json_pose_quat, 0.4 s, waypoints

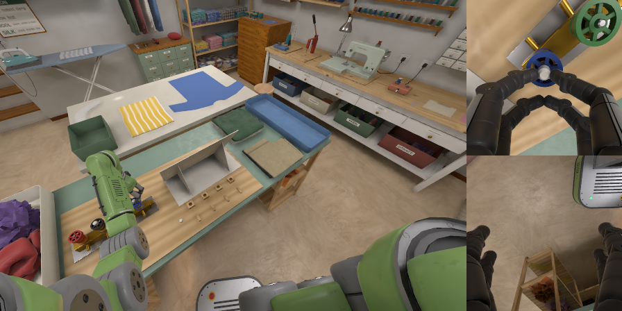R 106 -496 186, 0 0 -100, 0 100 0, 126, tips 18 -74 147, 18 74 147, -18 74 147, -18 -74 147. L 520 408 127, 0 0 -100, 20 98 0, 11, tips 18 13 146, 18 -14 147, -18 -6 143, -18 7 143. Base. Camera 110 -7 850, 64 -7 -76, -10 -99 0
{"right": {"position": [0.106, -0.496, 0.186], "rotation": [0.001, 0.000, -1.000, 0.000], "gripper": 0.126, "thumb": [0.018, -0.074, 0.147], "index": [0.018, 0.074, 0.147], "middle": [-0.018, 0.074, 0.147], "ring": [-0.018, -0.074, 0.147]}, "left": {"position": [0.520, 0.408, 0.127], "rotation": [0.002, 0.098, 0.995, -0.001], "gripper": 0.011, "thumb": [0.018, 0.013, 0.146], "index": [0.018, -0.014, 0.147], "middle": [-0.018, -0.006, 0.143], "ring": [-0.018, 0.007, 0.143]}, "base": [0.000, 0.000, 0.000]}

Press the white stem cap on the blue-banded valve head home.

{"right": {"rotation": [0.000, 0.000, -1.000, 0.000]}, "left": {"position": [0.515, 0.395, 0.144], "rotation": [-0.002, 0.128, 0.992, 0.000], "gripper": 0.010, "thumb": [0.018, 0.014, 0.147], "index": [0.018, -0.015, 0.147], "middle": [-0.018, -0.007, 0.143], "ring": [-0.018, 0.008, 0.143]}}
